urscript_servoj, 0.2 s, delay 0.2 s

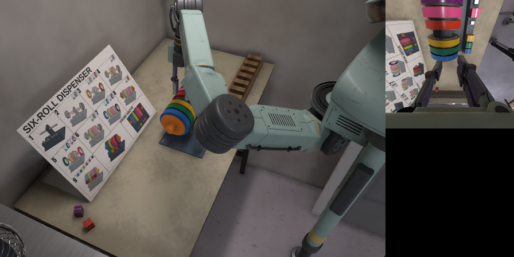R joints -72 115 72 107 67 108 32, 630 135 221, -6 20 -98, -95 -31 0, 33. Torso joints 615. Base. Camera 110 655 864, 45 -49 -74, -74 -67 -1
servoj([-1.2593, 2.0084, 1.2647, 1.8694, 1.1726, 1.8823, 0.5642])
rq_move(184)
set_torso([0.615])
set_base([0.000, 0.000, 0.0000])

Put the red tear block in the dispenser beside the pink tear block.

servoj([-1.3244, 1.9817, 1.2793, 1.8595, 1.1998, 1.8681, 0.5586])
rq_move(161)
set_base([0.000, 0.000, -0.0002])
